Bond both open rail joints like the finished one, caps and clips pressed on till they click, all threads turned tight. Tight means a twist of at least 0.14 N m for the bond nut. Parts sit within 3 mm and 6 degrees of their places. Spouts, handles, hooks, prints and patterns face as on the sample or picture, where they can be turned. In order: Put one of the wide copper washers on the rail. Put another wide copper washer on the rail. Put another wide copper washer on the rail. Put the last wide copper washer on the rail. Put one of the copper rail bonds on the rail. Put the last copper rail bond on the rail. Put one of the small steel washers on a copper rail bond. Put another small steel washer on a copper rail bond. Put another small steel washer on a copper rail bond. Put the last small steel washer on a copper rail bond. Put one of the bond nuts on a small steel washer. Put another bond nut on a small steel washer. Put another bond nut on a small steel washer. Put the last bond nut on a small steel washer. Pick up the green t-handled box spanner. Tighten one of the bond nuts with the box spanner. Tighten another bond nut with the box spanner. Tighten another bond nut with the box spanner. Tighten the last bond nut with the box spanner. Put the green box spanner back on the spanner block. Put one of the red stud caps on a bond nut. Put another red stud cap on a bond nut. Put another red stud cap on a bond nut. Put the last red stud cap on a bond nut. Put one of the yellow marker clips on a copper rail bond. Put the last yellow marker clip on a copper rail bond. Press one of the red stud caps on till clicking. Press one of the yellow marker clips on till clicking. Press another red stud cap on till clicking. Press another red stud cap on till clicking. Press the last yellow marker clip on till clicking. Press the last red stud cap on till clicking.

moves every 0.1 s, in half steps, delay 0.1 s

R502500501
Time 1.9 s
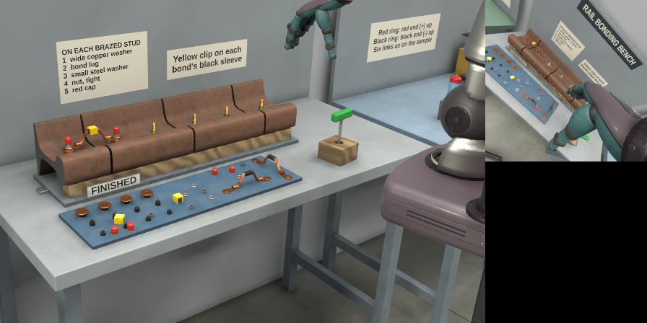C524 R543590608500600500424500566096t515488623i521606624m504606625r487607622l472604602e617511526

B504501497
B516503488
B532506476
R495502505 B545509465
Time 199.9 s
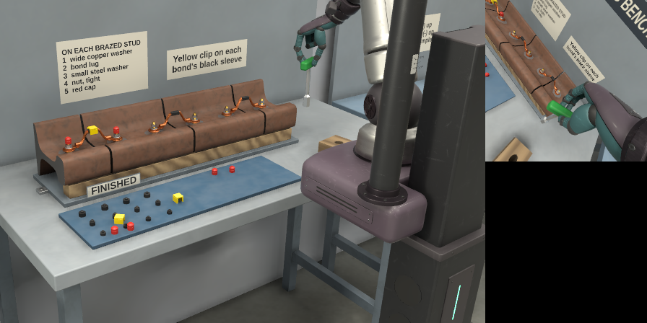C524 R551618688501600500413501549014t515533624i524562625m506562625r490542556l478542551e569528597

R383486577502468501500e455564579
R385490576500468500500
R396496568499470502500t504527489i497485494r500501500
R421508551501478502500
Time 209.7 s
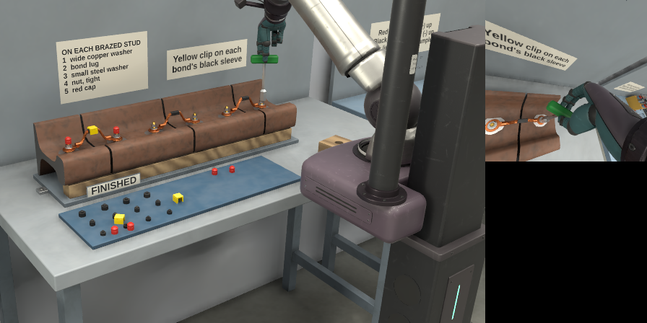C524 R523623708501600498480502598014t516533624i524561625m507562624r490543556l478542551e530546597

R499488498503360503500
R498488499503356505500e607526599
R500492500501362504500e578556601
R502504499501400504500t504529488i497485494m498487494e546556579
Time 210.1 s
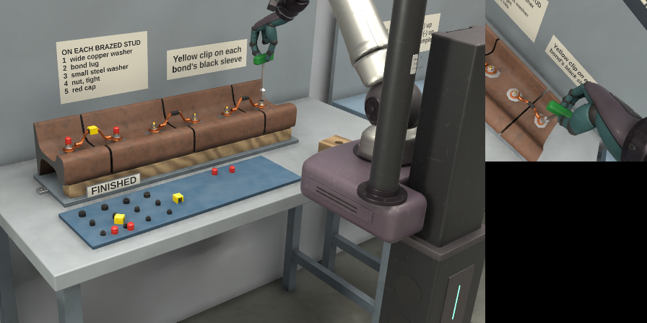C524 R523622708502600500417502555014t515533624i524561625m508562624r490543556l478542551e552541610

R504514499499452504500
R505514497499526502500
R502508499499586502500
R501504496500622500500t504530487i499484494m499486494
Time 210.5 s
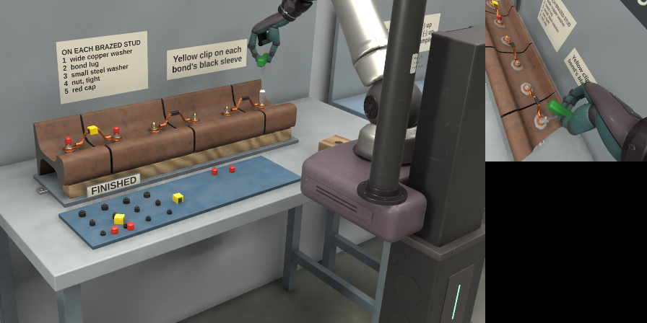C524 R523623708501600500407501536014t515533624i522562625m506562624r490543556l478542551e557547618

R502506499500636500500t504531486i499483494m499486493e404470407
R504506499500634500500
R504506499502630499500
R504504499502626499500
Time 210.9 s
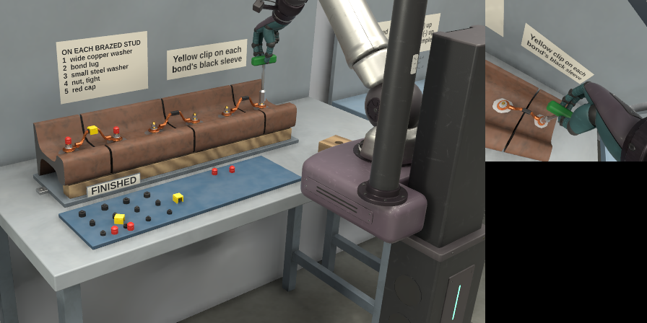C524 R523623708500600499456501590014t515533624i524561625m506562624r490543556l478542551e545541604

R502504501502624499500e342606441
R502502501502624499500
R501502498502632499500
R501502498503628497500
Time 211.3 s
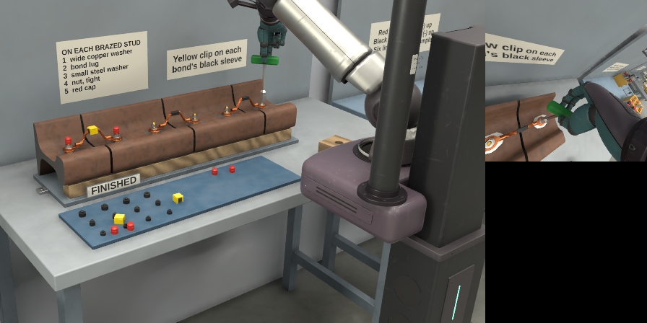C524 R524624708499600499525501597014t515533624i524561625m506562624r490543556l478542551e521554594

R503502497503594497500t504530487i497484494m499487494
R503502497501552496500
hold
hold
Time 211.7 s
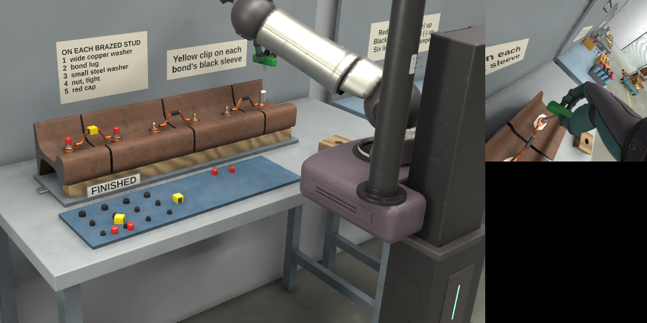C524 R523623708500600500568500573014t515533624i524561625m506562624r490543556l478542551e511571597

R502502501500502500500
hold
hold
R502496499
R502488499
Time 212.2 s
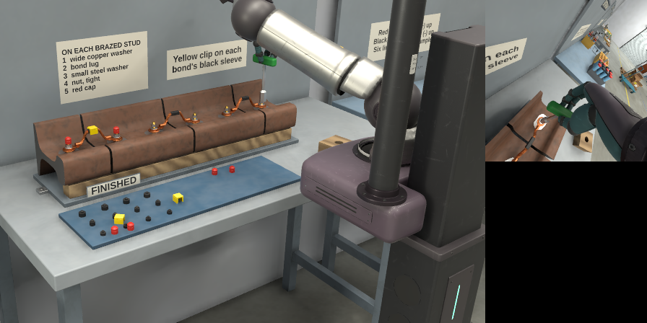C524 R523623708500600500569500572014t515533624i524561625m506562624r490543556l478542551e511571597

R502484501500472500500e504476487
R502486501500426500500e520432472
R502492499500390500500t504529488m500487494e549390472
R503496497500374500500e588368491
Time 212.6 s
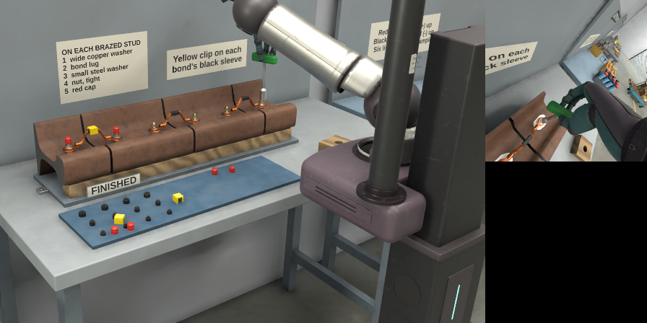C524 R523622708500600499551501586014t515533624i524561625m506562624r490543556l478542551e512567595

R502498499500372500500
R501498498502372501500
R498494499501372502500e655414562
R499490498503366503500
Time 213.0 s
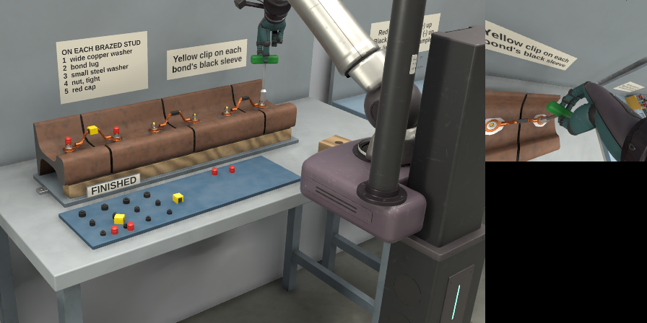C524 R523623708501600498481502598014t515532624i524561625m507562624r490543556l478542551e529546597

R499490498503360503500t504528488i497485494m499488495
R500490500503356505500e609526599
R500492500501362504500e582558602
R502502499501400504500i497485494e548558580
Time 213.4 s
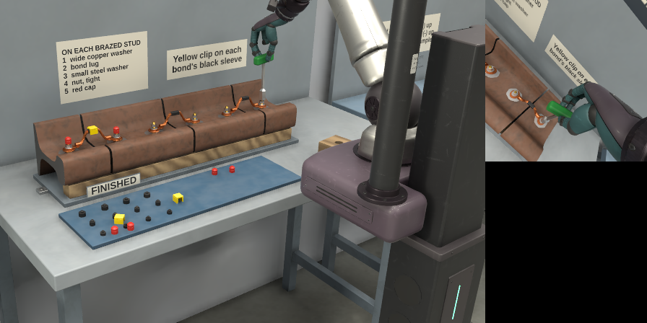C524 R523622708502600500417502555014t515532624i524561625m506562624r490543556l478542551e552541610

R505512497499452504500
R503514497499526502500
R501508498500584500500
R501504496500622500500
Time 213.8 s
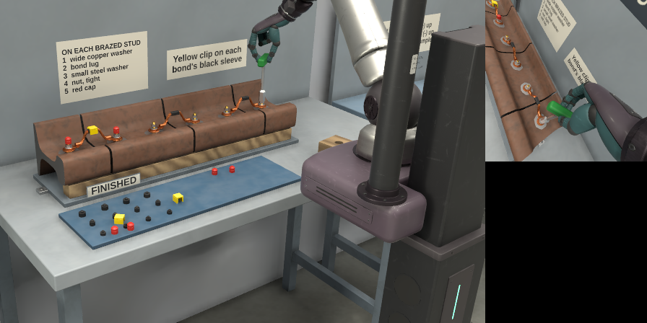C524 R523623708500600500407500537014t515532624i524561625m506562624r490543556l478542551e557547618

R503506497500636500500e406468407
R504506499500636500500t505529488i497484494m499487494
R504506501502630501500
R504504501502626499500e345572430
